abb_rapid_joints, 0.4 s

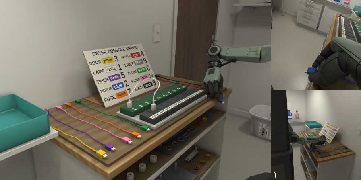R joints 87 18 68 40 -101 -78, 236 -401 858, 2 34 -94, 100 1 3, 5, tips 20 38 149, 22 73 151, 8 52 89, -14 49 80. Torso joints 786. Base. Camera 1334 -3 1267, -71 -63 -32, -67 74 0
MoveAbsJ [86.7,18.1,67.9,40.1,-101.1,-78.4], vmax, fine, tool0;
g_MoveTo 5.2;
Set_thumb [19.7,38.2,148.9];
Set_index [21.5,72.8,150.5];
Set_middle [7.9,52.2,89.3];
Set_ring [-13.6,48.6,79.5];
Set_torso [786.0];
Set_base [0.0,0.0,0.0];

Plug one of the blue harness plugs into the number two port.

g_MoveTo 0.0;
Set_thumb [23.8,71.8,134.6];
Set_index [27.4,41.0,135.5];
Set_middle [7.9,52.3,83.0];
Set_ring [-13.6,48.7,73.7];
